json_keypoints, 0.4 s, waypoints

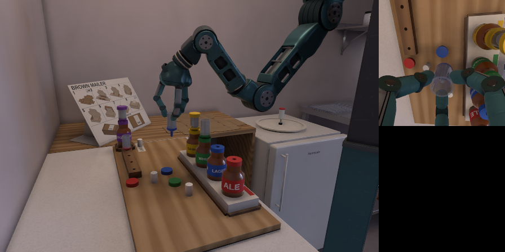R 363 423 1130, 11 6 -99, -88 -46 -12, 25, tips 0 -21 152, 18 11 151, -18 10 152. Base. Camera -162 963 1314, 62 -73 -28, -77 -64 0
{"arm": {"points": [349.6, 415.6, 1248.7, 382.3, 433.0, 1132.4, 342.9, 412.5, 1126.9], "thumb": [0.0, -20.5, 151.9], "index": [18.2, 10.5, 151.3], "middle": [-17.8, 10.2, 152.2]}, "base": [0.0, 0.0, 0.000]}

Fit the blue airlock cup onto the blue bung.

{"arm": {"points": [234.2, 395.7, 1260.5, 259.7, 408.9, 1143.0, 233.4, 395.2, 1139.6], "thumb": [0.0, 4.6, 138.1], "index": [-10.2, -5.9, 131.9], "middle": [13.5, -8.6, 129.8]}}
